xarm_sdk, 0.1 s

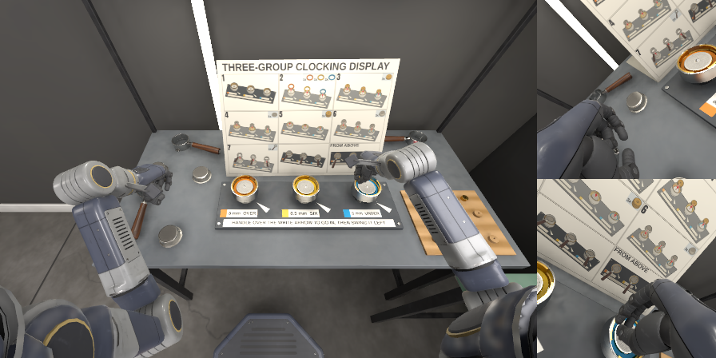R 522 -280 107, 0 0 -100, 99 -10 0, 0, tips 15 42 123, 24 54 125, 7 55 124, -10 40 64, -21 39 58. L 457 293 121, 1 0 -100, -98 19 -1, 4, tips 18 -33 106, 18 -61 108, 7 -43 74, -10 -40 66, -21 -39 60. Base. Head 0 53. Camera 107 0 659, 60 0 -80, 0 -100 0
right.set_servo_cartesian([522.0, -280.1, 106.7, -179.9, -0.1, 84.2])
right.set_gripper_position(0)
right.move_thumb(15.2, 41.7, 123.2)
right.move_index(23.8, 54.3, 125.3)
right.move_middle(6.5, 55.4, 124.5)
right.move_ring(-9.7, 39.8, 64.2)
right.move_little(-20.7, 38.8, 57.7)
left.set_servo_cartesian([456.7, 292.7, 121.0, -179.7, -0.1, -100.9])
left.set_gripper_position(37)
left.move_thumb(17.6, -32.9, 106.2)
left.move_index(18.4, -61.0, 108.0)
left.move_middle(6.6, -43.2, 73.9)
left.move_ring(-10.0, -40.1, 65.6)
left.move_little(-21.0, -39.2, 59.8)
base.move(0.0, 0.0, 0.0)
head.move(0.0, 53.0)

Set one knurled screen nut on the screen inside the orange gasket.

right.set_servo_cartesian([530.0, -316.4, 108.0, -179.9, -0.2, 89.2])
right.set_gripper_position(255)
right.move_thumb(15.1, 24.7, 124.4)
right.move_index(23.8, 69.3, 125.3)
right.move_middle(6.4, 69.3, 125.4)
right.move_ring(-9.7, 39.7, 66.2)
right.move_little(-20.8, 38.8, 58.9)
left.set_servo_cartesian([456.5, 292.3, 121.3, -179.7, -0.1, -100.9])
left.set_gripper_position(42)
left.move_thumb(17.6, -33.0, 106.3)
left.move_index(18.5, -60.7, 107.9)
left.move_middle(6.6, -43.7, 73.5)
left.move_ring(-10.1, -40.0, 65.6)
left.move_little(-21.1, -39.4, 59.5)
